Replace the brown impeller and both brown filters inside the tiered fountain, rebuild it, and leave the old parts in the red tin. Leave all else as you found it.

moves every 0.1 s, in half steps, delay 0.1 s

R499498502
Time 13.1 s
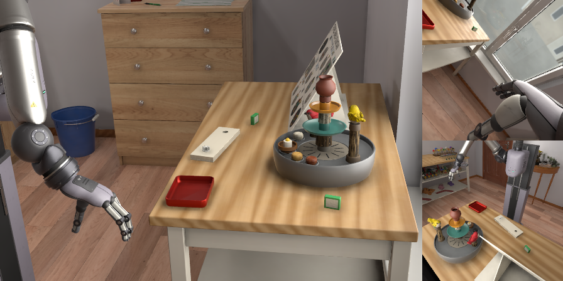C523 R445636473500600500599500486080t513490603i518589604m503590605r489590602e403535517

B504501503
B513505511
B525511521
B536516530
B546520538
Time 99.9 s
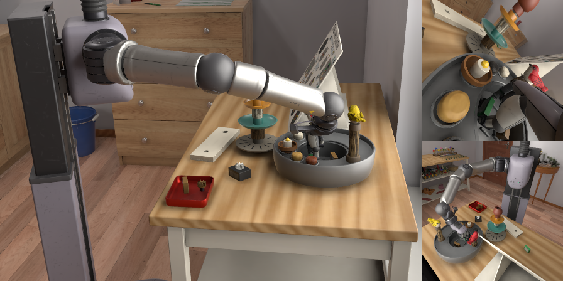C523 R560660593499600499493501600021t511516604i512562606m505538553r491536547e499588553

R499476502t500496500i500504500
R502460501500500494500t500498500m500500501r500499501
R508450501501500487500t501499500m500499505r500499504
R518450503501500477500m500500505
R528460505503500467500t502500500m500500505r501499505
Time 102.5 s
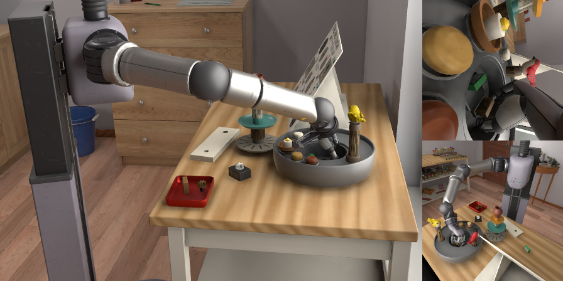C523 R574660594544590503493500600027t513512604i512566606m505537562r491534556e495590546

hold
Rt500505500i501494500
hold
Rt500505500i500494500
Rt500504500i500499499
Rt500500501i500497499
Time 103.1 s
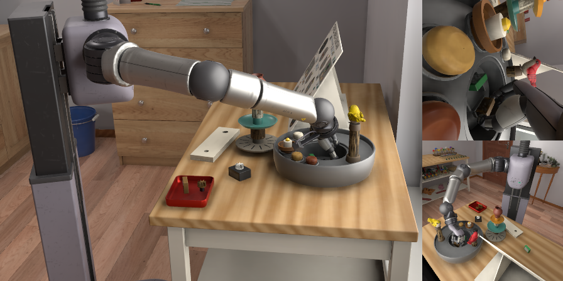C523 R574660594544590503493500600021t513516604i513563606m505537562r491534556e495590546

Rt500505499i501492498m500500499r500500499
Rt501511498i502486498m500500497r500500497
Rt501514497i502484497
Rm500500497
Rt501514497i502484496m500500497r500500498
Rr500500498
Rm500500497r500500498
R497494501i501485496r500500498
R497490501
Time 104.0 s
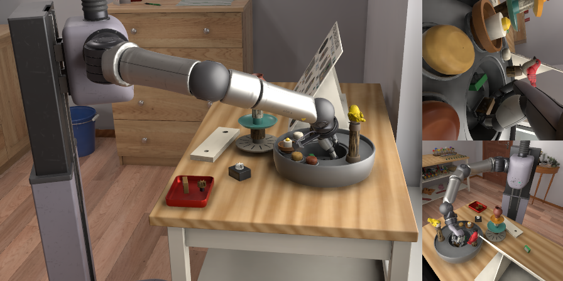C523 R574660594544590503493500600019t513517604i513561605m505537556r491534551e495590546

R497482501m500500498r500501498
R497476501
R499468502
R497462501m500501498r500501498
R497462501
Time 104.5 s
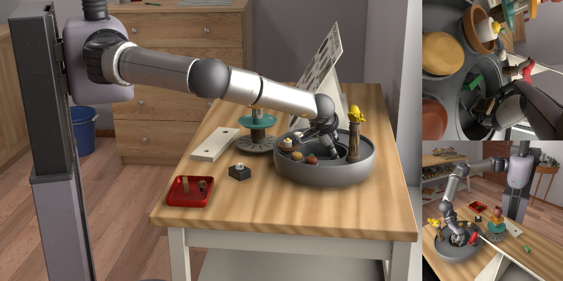C523 R574657594544590503493500600019t514517604i512560605m505537554r491535549e495588546

R497462501
R499466502
hold
hold
hold
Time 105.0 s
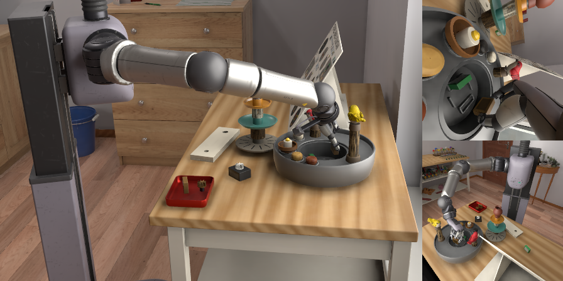C523 R574650594544590503493500600019t513517604i512560605m505538552r491535547e494585544

Rt499514497r500501500
hold
R496496500
R489488491500496500500
R479478477500492500500
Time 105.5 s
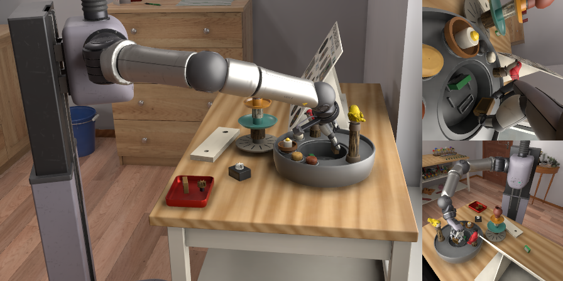C523 R574650594544590503493500600019t512517604i512560605m505538552r491536547e494584544

R464462455500486500500
R450450437498480499500
R432440423498472499500
R417442417500466500500
R400456423500462500500
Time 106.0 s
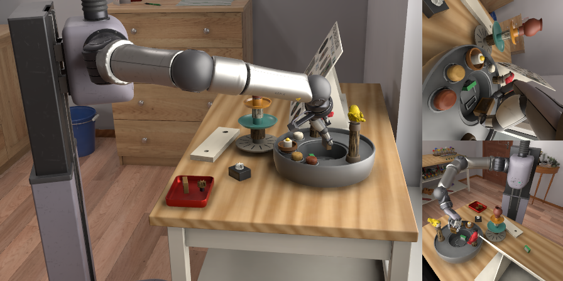C523 R565642582543590508480501598019t512517604i512560605m505538552r491536547e487581535

R386476435500460500500
R374498449500458500500
R369514460500458500500
R366522468499456502500
R366526470499456502500
